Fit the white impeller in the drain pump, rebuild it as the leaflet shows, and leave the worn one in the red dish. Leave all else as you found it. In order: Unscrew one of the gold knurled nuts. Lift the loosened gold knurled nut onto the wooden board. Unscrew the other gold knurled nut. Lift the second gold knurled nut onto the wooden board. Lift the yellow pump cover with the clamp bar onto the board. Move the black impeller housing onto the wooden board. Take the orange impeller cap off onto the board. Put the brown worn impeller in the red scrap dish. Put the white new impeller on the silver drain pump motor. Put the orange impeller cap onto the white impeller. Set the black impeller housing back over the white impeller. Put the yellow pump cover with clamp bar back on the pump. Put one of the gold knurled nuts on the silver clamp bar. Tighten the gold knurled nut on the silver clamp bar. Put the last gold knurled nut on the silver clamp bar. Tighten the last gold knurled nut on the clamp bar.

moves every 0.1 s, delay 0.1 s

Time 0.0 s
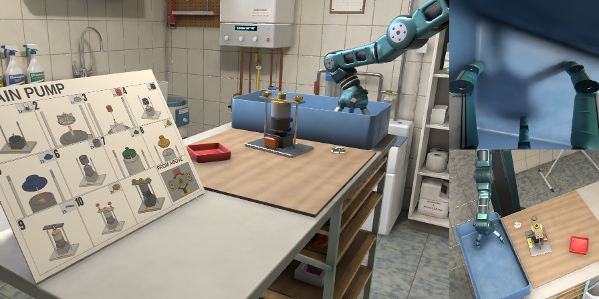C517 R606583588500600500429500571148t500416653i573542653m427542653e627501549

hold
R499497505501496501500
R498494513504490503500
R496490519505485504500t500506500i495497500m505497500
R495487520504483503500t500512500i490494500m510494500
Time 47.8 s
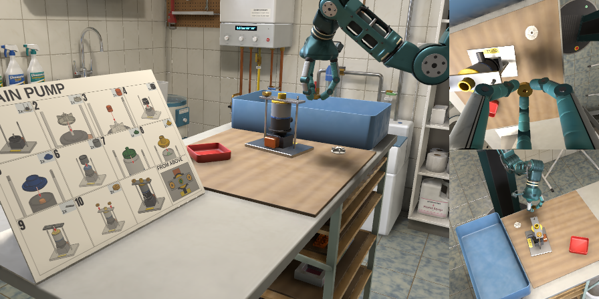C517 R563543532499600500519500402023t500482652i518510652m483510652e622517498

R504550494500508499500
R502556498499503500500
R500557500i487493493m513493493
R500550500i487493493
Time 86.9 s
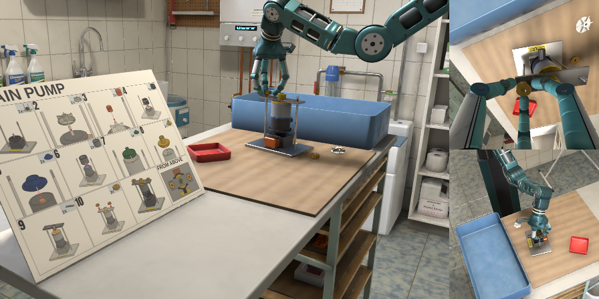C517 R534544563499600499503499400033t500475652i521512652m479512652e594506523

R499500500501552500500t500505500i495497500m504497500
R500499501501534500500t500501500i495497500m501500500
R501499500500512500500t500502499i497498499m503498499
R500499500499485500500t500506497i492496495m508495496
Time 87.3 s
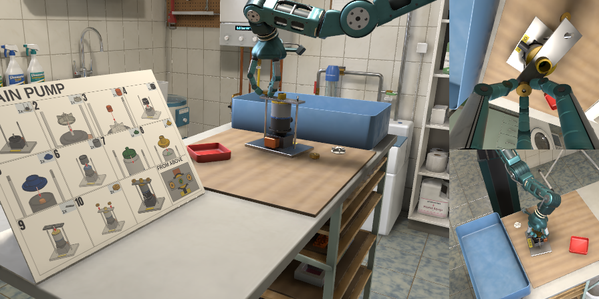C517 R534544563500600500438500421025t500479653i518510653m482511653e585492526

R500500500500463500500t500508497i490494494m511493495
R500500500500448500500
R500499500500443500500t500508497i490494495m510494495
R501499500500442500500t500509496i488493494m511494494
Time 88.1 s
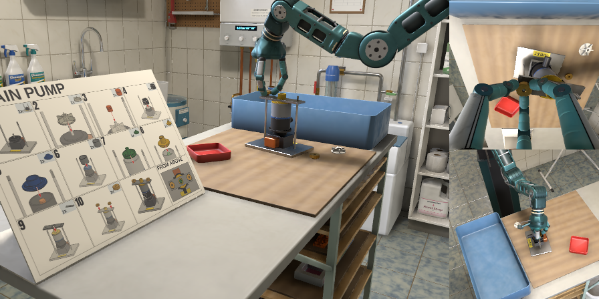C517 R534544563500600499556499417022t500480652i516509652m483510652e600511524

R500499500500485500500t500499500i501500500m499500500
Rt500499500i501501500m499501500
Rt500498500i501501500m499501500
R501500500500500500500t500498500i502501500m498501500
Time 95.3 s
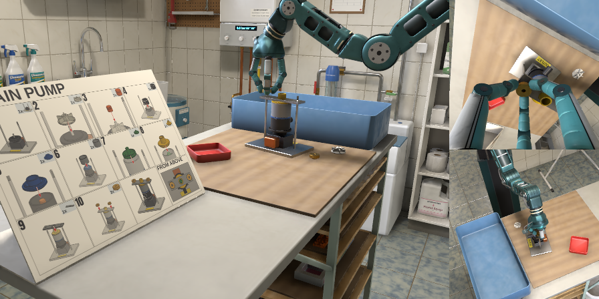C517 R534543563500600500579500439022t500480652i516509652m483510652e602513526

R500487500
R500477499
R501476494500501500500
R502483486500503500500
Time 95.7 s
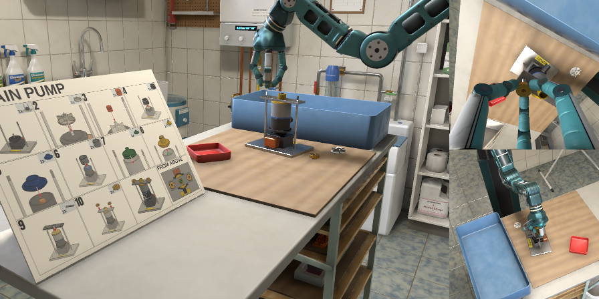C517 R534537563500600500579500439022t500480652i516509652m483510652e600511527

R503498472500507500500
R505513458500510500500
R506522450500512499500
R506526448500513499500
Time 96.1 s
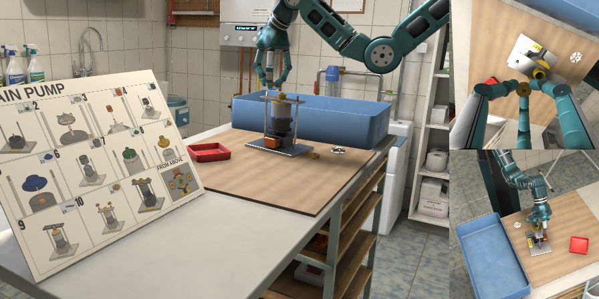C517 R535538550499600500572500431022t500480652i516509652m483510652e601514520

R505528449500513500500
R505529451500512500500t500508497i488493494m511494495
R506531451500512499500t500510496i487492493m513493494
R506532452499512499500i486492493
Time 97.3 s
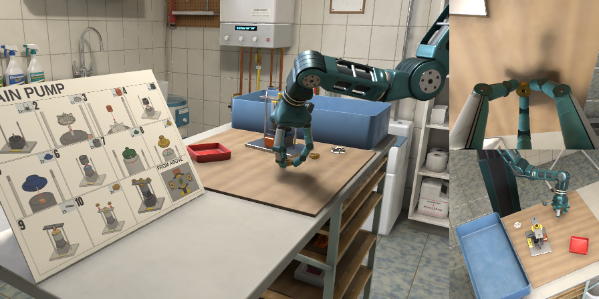C517 R542579498500600500534500406022t500480652i516509652m483510652e613525493

R500509500t500502499i496498499m503498499
Rt500499500i501500500m499500500
Rt500498500i501501500m499501500
Rt500498500i502501500m498501500
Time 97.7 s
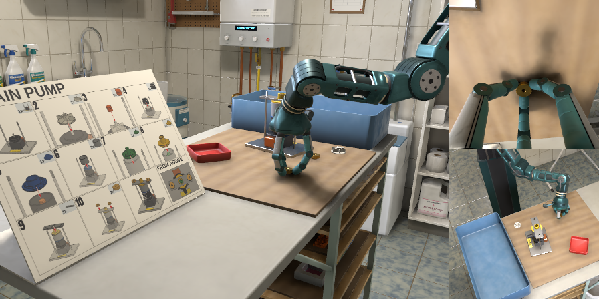C517 R542582497500600499535499406025t500479652i517510653m482511653e613525492

Rt500498500i502501500m498501500
Rt500496500i505503500m496502500
Ri505503500
hold
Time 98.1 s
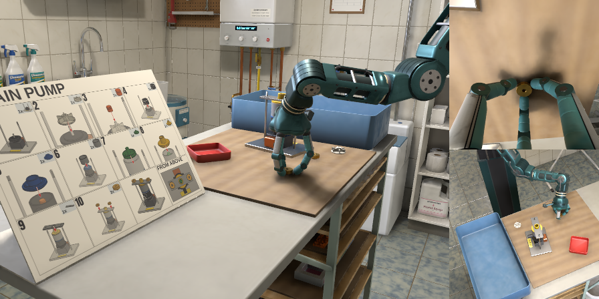C517 R542582498500600499535499406032t500475652i520512653m479512652e613525492

Rt500499500
hold
hold
R500487500
R500472502
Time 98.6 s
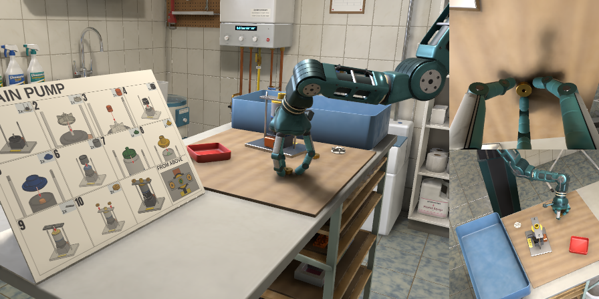C517 R542582498500600499535499406036t500474652i523513653m477513653e613525492

R500459509
R501454518
R502453527501501500500
R502457534
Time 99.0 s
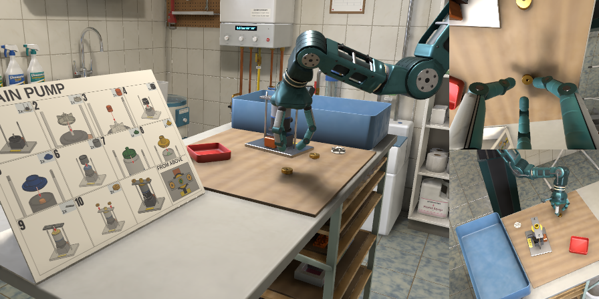C517 R542565502499600499534500406036t500474652i523513653m477513653e612525494

R502462539500501499500
R501466543
R501469546500501500500
R502473547
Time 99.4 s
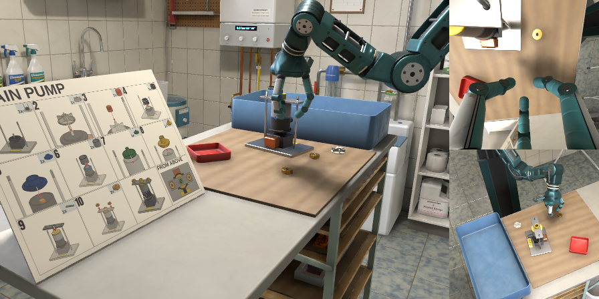C517 R542549519500600500533500406036t500474652i523513653m477513653e608522500

R503476549500501500500
R503478551
R502482550500502500500
R502487547
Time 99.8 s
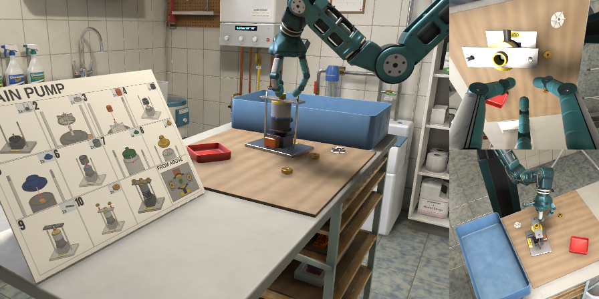C517 R543539540500600499532499405036t500474652i523513653m477513653e603518510

R502494536501501500500
R501501524
R500503511
hold
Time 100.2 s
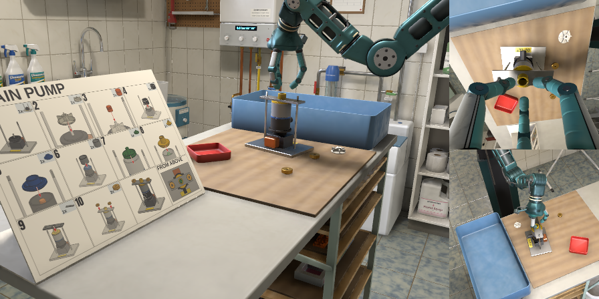C517 R544538554500600500530500405036t500474652i523513653m477513653e602515518

hold
hold
hold
hold
hold
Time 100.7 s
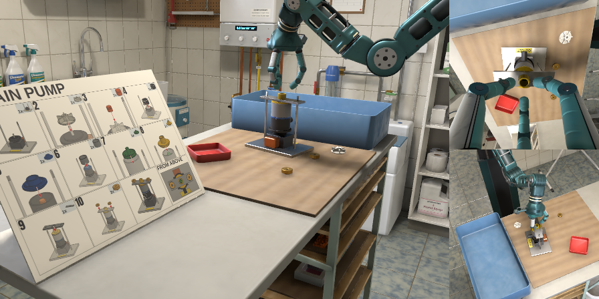C517 R544538554500600500530500405036t500474652i523513653m477513653e602515519

R501508500
R500516500
R500518500
R500513500
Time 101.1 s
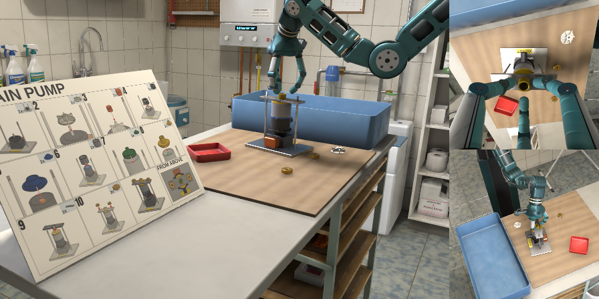C517 R544542554500600500530500405036t500474652i523513653m477513653e603516518

R500507500
R500503500
hold
Rt500502500i497498500m503499500
Rt500505500i495497500m504497500
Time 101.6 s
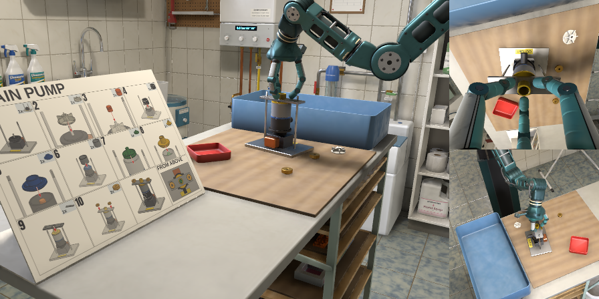C517 R544545554500600500530500405036t500474652i523513653m477513653e604518518

hold
Rt500505500i495497500m505497500
Rt500505500i495497500m505497500
Rt500504500i495497500m505497500
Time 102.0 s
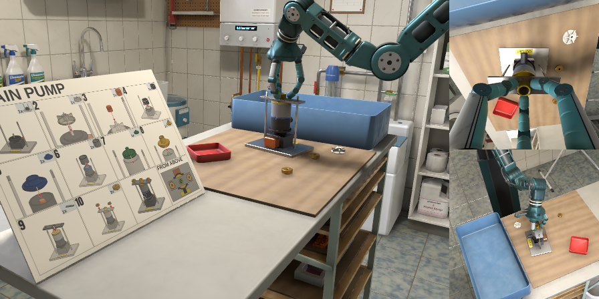C517 R544545554500600500530500405026t500479652i518511653m481511653e604518518

Rt500499500i497499500m501500500
Rt500505498i492495496m508495496
Rt500512494i485491491m516491491
Rt500517492i480488487m521488487
hold
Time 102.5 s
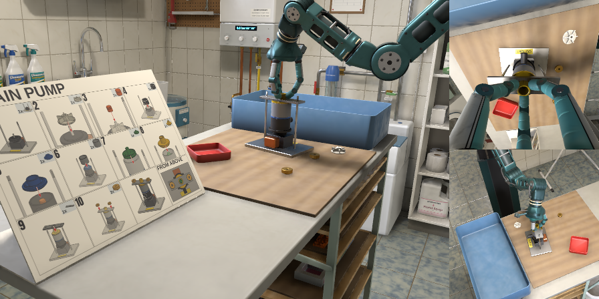C517 R544545554500600500530500405019t500481652i515509653m484509653e604518518

hold
R501490500
R501479500
R500468499
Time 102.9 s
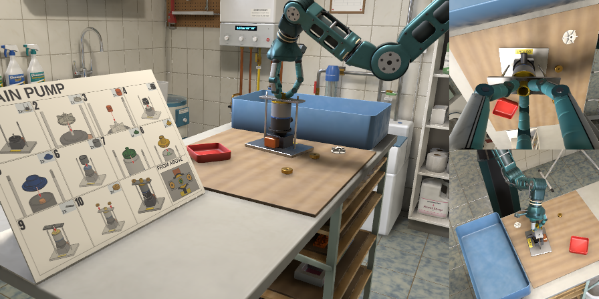C517 R544543554500600500530500405018t500482652i514508652m485509652e604517518

R502463495
R506471483500497500500
R511485470500495500500
R515506461500493499500
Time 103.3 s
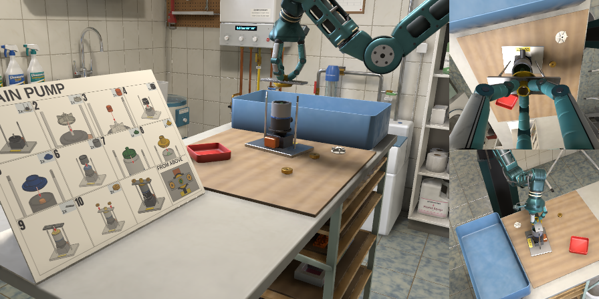C517 R545530551499600500532500405018t500482652i514508652m485509652e600514518

R516520458500493499500
R516531459499493499500
R514535462499494500500
R513538465499494500500i482489489m519488488
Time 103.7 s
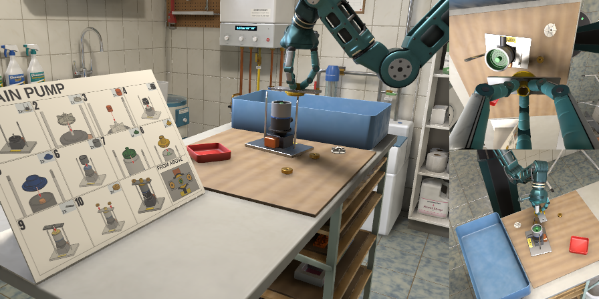C517 R551537534500600500541500409018t500482652i514508652m485509652e608522509

R512539467500494500500i482489489m519488488
R512540468500494500500i482489489m519488488
R512542469500495500500i482489489m519488488
R510544472499496500500i482489489m518488488
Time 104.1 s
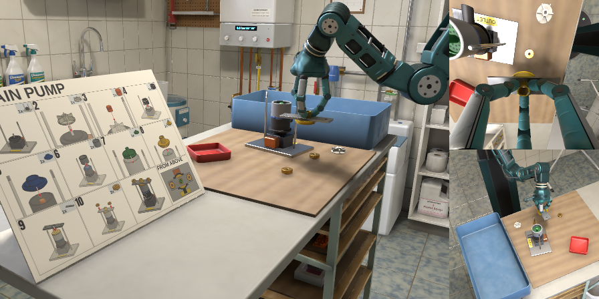C517 R557553520500600500549500413018t500482652i514508652m485509652e622530502

R509544476499496500500i482489489m518487488
R507538484500497500500i482489489m518487488
R504531491t500516492i482489489m518487488
R501523496i483489489m518487488
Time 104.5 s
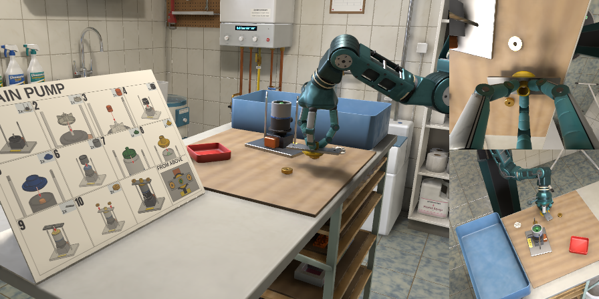C517 R561571510500600500553500415018t500482652i514508652m485509652e632534498

R500516499t500512494i487491492m514490492
R500508500t500504499i495497498m505497498
Rt500499500i501500500m499500500
Rt500499500
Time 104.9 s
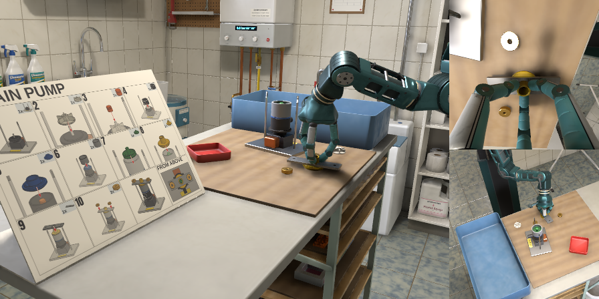C517 R561578509500600500553500415019t500482652i515509652m485509652e635535498

Rt500498500i501501500m499501500
Rt500498500i502501500m498501500
Rt500494500i506503500m495503500
Rt500492500i508505500m493504500
Rt500492500i508505500m494504500
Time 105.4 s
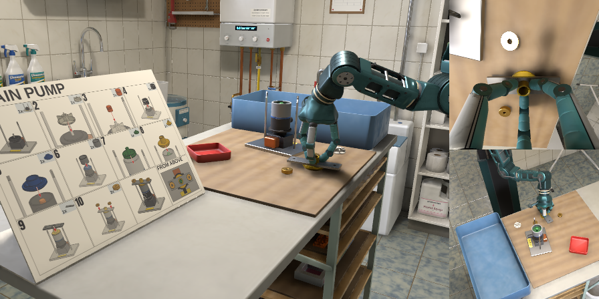C517 R561578509500600500553500415026t500478652i518510652m482510652e635535498

Rt500494500i507504500m497502500
hold
Rt500501499i499499499m503498499
Rt500509497i488493496m511494495
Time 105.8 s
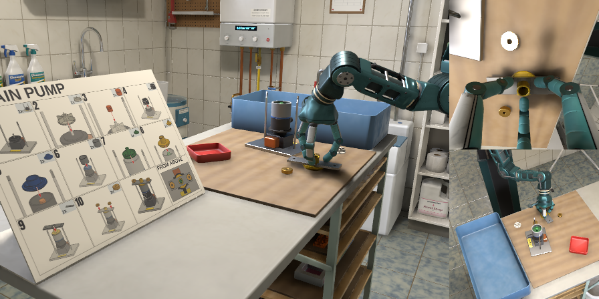C517 R561578509500600500553500415041t500470652i526515652m476514652e635535498

Rt500516495i481489492m518490492
Rt500515495i481489492m517490492
Rt500511496m512493494
R500497500t500504499i496498499m503498499
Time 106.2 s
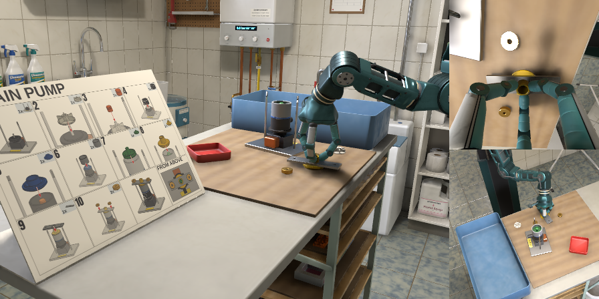C517 R561578509500600500553500415018t500479649i515509648m487507648e635535498

R500486500t500497502i504502503m494503503
R499472501t500496502i505503503
R499458503t500500499i501500500m499500500
R497450508500501500500t500498499i502501499m497502499
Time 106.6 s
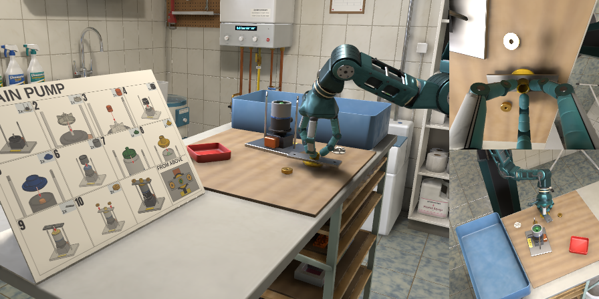C517 R561573509500600500553500416025t500477651i517510651m484509650e633534498

R493450518500503500500t500491501i509505501m491505501
R489454529500505499500t500483502i515509502m484509502
R486463538500506499500t500480502i518511502m481511503
R483469544500507499500t500487501i514508501
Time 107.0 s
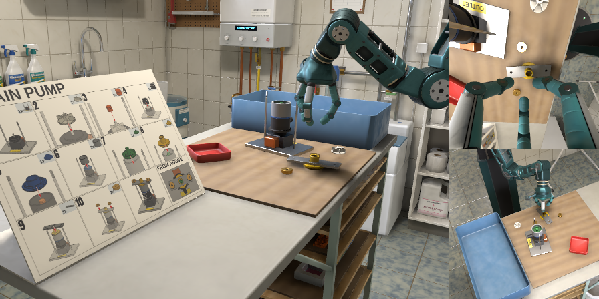C517 R558553516499600500550500413043t500468652i525515651m476514651e623531500

R482475548500508500500
R482480550500508500500m496502500
R482485551500508500500
R482488549500509500500
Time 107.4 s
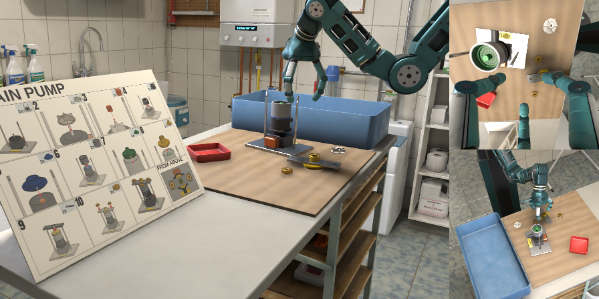C517 R551542535500600500540500409072t500455653i538522652m462522653e610523509

R485492540501507501500
R489495529501505501500
R494498515
R498499505
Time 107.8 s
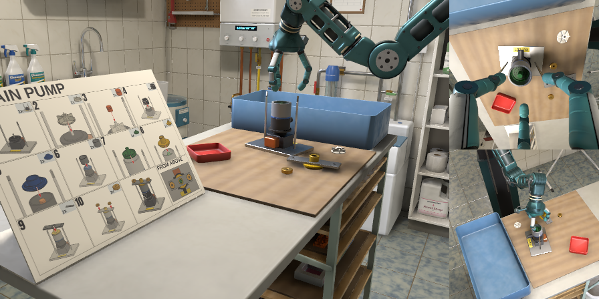C517 R544538553500600499531499405073t500455653i539522652m461523653e602516518

hold
hold
hold
hold
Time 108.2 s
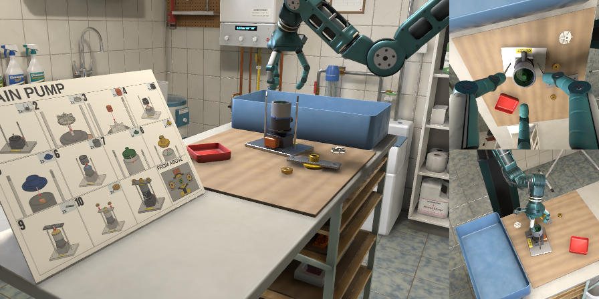C517 R544538554500600500530500405073t500455653i539522652m461523653e602515519

hold
R500511499
R500522499
R500534499
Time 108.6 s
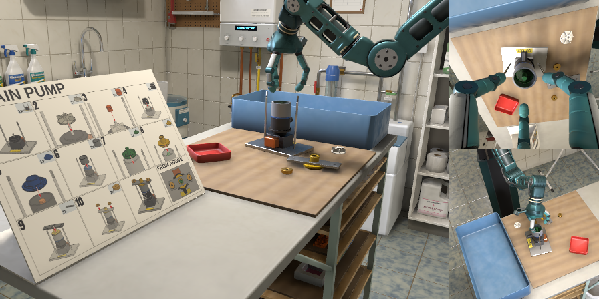C517 R544541554500600500530500405073t500455653i539522652m461523653e602516519

R500539500
R501541500
R500537500
R500527500
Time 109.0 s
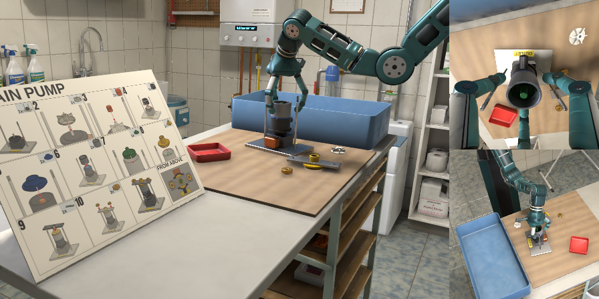C517 R544556554500600500530500405073t500455653i539522652m461523653e607520517

R500518500
R500508500
hold
hold
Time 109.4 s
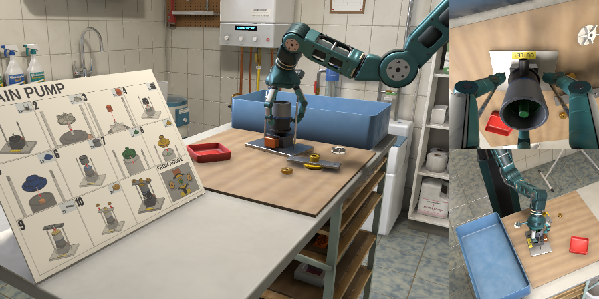C517 R544563554500600500530500405073t500455653i539522652m461523653e610522516

Rt500503500i498499500m503499500
Rt500505500i496498500m504497500
Rt500505500i496498500
Rt500506500i496497500m505497500
Rt500506500i496497500m505497500
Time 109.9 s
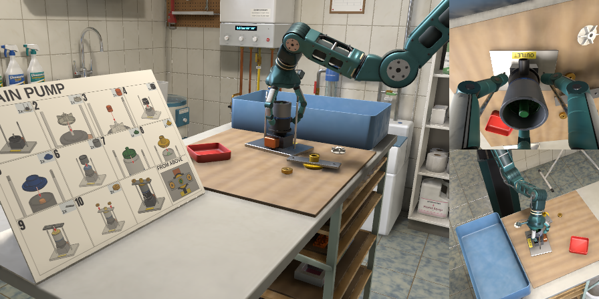C517 R544563554500600500530500405065t500460653i536521653m465520653e610522516

Rt500506500i496497500m505497500
Rt500506500i496497500m505497500
Rt500501500i496497500m502499500
Rt500502500i499500500
Rt500508497i492495497m509495497
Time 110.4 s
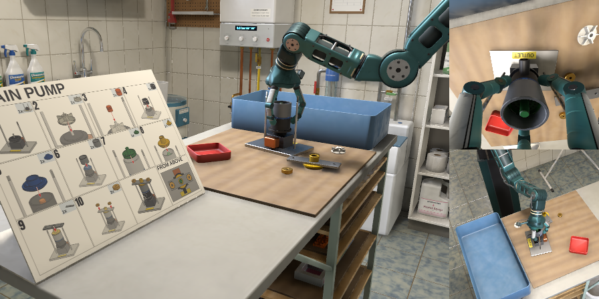C517 R544563554500600500530500405054t500465653i531518653m469518653e610522516

Rt500515495i484491494m517490493
Rt500519493i479488491m523487490
Rm522487491
Rt500517494
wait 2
R500489500
R500476500
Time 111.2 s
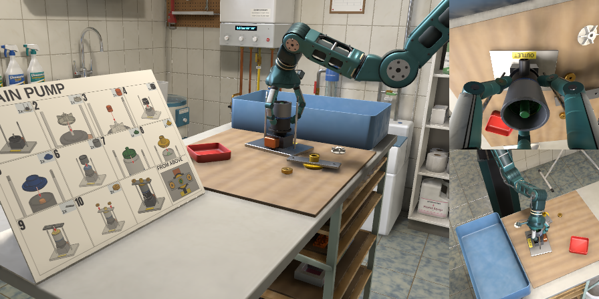C517 R544563554500600500530500405051t500467652i530517652m470517652e610522516

R500462500
R499455498
R495458491
R489468483
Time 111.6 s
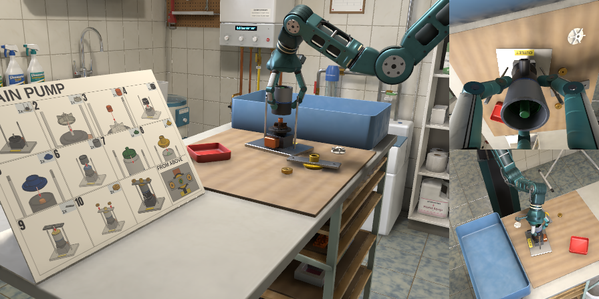C517 R544549554499600500530500405051t500468652i530517652m470517652e606519517

R483491473
R479512465
R478528463
R479534465
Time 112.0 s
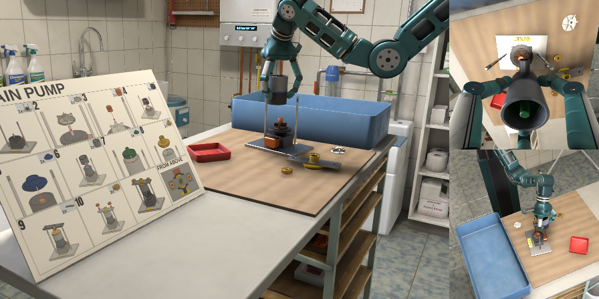C517 R537544543500600500530500405051t500468652i530517652m470517652e601516513

R481538468
R482539471
R483540473
R484540475
